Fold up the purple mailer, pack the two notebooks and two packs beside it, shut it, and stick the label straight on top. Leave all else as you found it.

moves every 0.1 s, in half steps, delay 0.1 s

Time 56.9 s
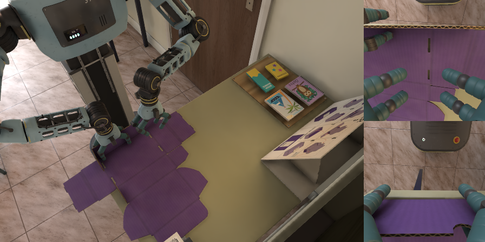C556 R423732378498600503580500561096t519444631i519556631m481556631r481443631e359650347 L461716388491596475579522557043t519530615i519471615m481470617r481530616e503671464

Rr500505501 L509486586490504545500t500492494i500511494m500510493r500489493
L508490585488504543500t500503499i500494500m500496497r500505498
Rt500500501i500500501 L505504575489504539500i500495500
Rm500502500 L503520564491504533500
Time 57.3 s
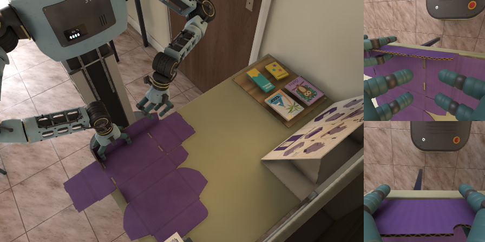C556 R423732378498600503580499561096t519444631i519556631m481556631r481443631e359650347 L462714402468590470573543553031t519525611i519477611m481476612r481523612e510666485

Rr500505502 L500538544494502522500r500503500
L497550525
Rr500506502 L493558512
L492562507500500503500
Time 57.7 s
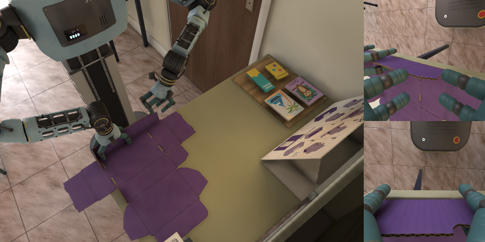C556 R423732378498600503580500561096t519444631i519557631m481556631r481443631e359650347 L461720409458584467567554551039t519528612i519473612m481473612r481527612e511661497

L492562504
Ri500499500 L496558502
L515538486
L536518472
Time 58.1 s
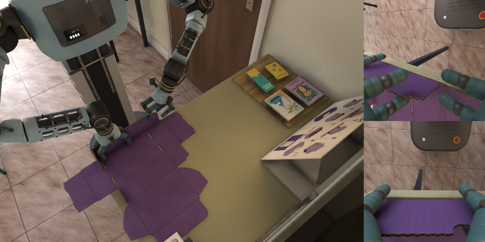C556 R423732378498600503580500561096t519444631i519556631m481556631r481443631e359650347 L460729409457584467567555550039t519528612i519473612m481473612r481527612e509664497

Rr500506502 L544500453
Rt500500499r500507502 L540492438
L523490428
R497518500503500502500m500502500 L504492424
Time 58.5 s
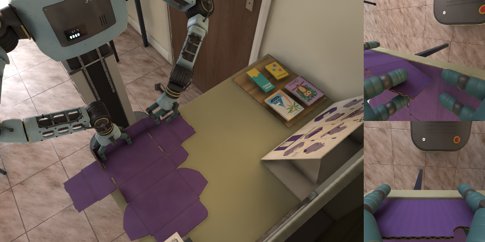C556 R423732378498600503580500560095t519444631i519556631m481556631r481444631e359650347 L466730402457584467567554550039t519528612i519473612m481473612r481527612e509666493

L481494427
Rt500500501 L462496433
L444498444i500496502
L428502460i500492505m500504497
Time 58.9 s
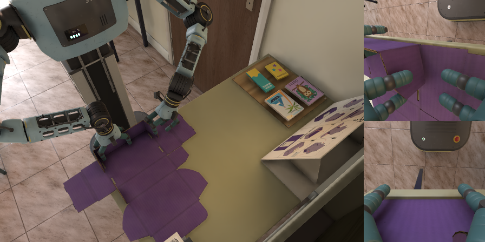C556 R423732377498600503580500560096t519444631i519556631m481556631r481443631e359650347 L464728392456583467567555550030t519528612i519481606m481468615r481527612e507670484

Rr500508502 L420508481i500486509m500506495
L418512497i500481511m500508493
Rm500502500r500512503 L435514507i500479512m500508493
Rr500513503 L466506505i500485506m500502498
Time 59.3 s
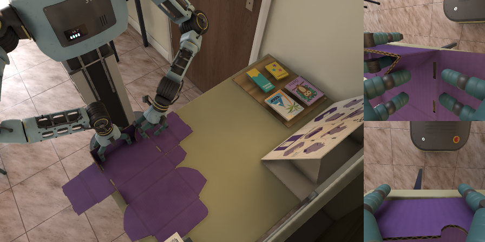C556 R423732377499600503580499560095t519444631i519556631m481557631r481440630e359650347 L453729388456583467567555550038t519528612i519473612m481473612r481527612e503674478

Rr500513503 L516498499i500490503m500499501
Rr500514503 L554494494i500493501
L581494504i500495499
Rm500500501r500515503 L593494518501500498500i500497498
